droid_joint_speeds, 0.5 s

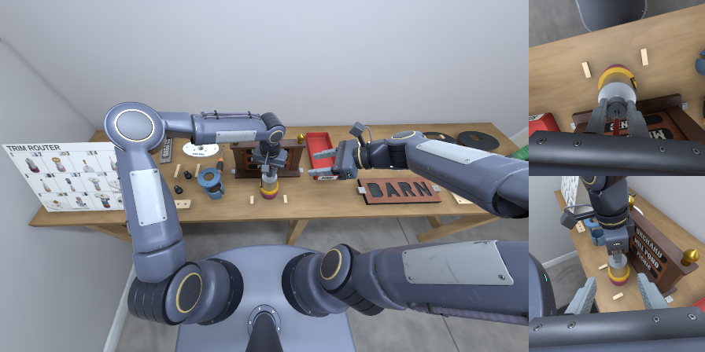R joints 28 -4 8 123 41 58 70, 371 -183 288, 33 71 -62, 91 -42 0, 60. L joints -8 53 43 90 -51 71 51, 434 -47 161, 0 -1 -100, 33 94 -1, 26. Torso joints 587. Base. Head -3 56. Camera 42 -5 728, 55 -3 -83, -6 -100 0

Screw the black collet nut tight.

[0.00, 0.00, 0.00, 0.00, 0.00, 0.00, -0.01, 0.46, 0.15, 0.15, 0.28, -0.02, -0.21, 0.18, -1.79, 1.00, 0.001, 0.000, 0.000, 0.000, 0.00, 0.00]
